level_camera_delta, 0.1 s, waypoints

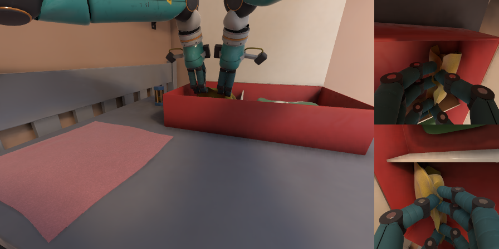R 120 91 514, 4 88 47, -36 45 -82, 0, tips 0 -4 142, 12 9 145, -12 6 144. L 50 90 538, 25 88 40, 24 -46 85, 0, tips 0 6 143, 12 -7 145, -12 -6 145. Base. Head 8 22. Camera 965, 0 37 93, 100 0 0

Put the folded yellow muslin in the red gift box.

R497505494497499501500t500514492i500485493m500488494 L497505494496501501500t500484491i500515493m500514494 B499500500 E502499
